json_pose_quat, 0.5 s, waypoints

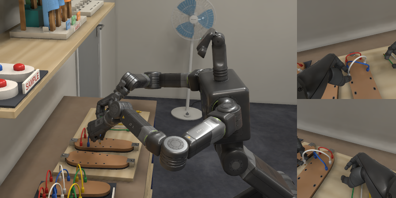R 563 -55 85, 7 47 -88, 99 -15 0, 10, tips 15 29 124, 15 65 126, 6 43 74, -10 40 66, -21 39 59. L 580 115 86, -3 -45 -89, -100 0 4, 2, tips 14 -32 126, 17 -54 126, 6 -44 67, -10 -41 60, -21 -40 54. Base. Camera 469 1746 911, -6 -93 -37, -100 5 3
{"right": {"position": [0.563, -0.055, 0.085], "rotation": [0.159, -0.736, -0.631, -0.183], "gripper": 0.010, "thumb": [0.015, 0.029, 0.124], "index": [0.015, 0.065, 0.126], "middle": [0.006, 0.043, 0.074], "ring": [-0.010, 0.040, 0.066], "little": [-0.021, 0.039, 0.059]}, "left": {"position": [0.580, 0.115, 0.086], "rotation": [0.175, 0.691, -0.685, 0.150], "gripper": 0.002, "thumb": [0.014, -0.032, 0.126], "index": [0.017, -0.054, 0.126], "middle": [0.006, -0.044, 0.067], "ring": [-0.010, -0.041, 0.060], "little": [-0.021, -0.040, 0.054]}, "base": [0.000, 0.000, 0.000]}

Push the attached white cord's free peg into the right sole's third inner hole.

{"right": {"position": [0.563, -0.056, 0.085], "rotation": [0.160, -0.736, -0.631, -0.184], "thumb": [0.014, 0.029, 0.124], "index": [0.015, 0.064, 0.125], "middle": [0.006, 0.044, 0.074], "little": [-0.021, 0.040, 0.059]}, "left": {"position": [0.589, 0.113, 0.077], "rotation": [0.195, 0.672, -0.685, 0.203], "gripper": 0.000, "thumb": [0.015, -0.044, 0.123], "index": [0.018, -0.046, 0.124], "middle": [0.007, -0.044, 0.067], "little": [-0.021, -0.040, 0.055]}}
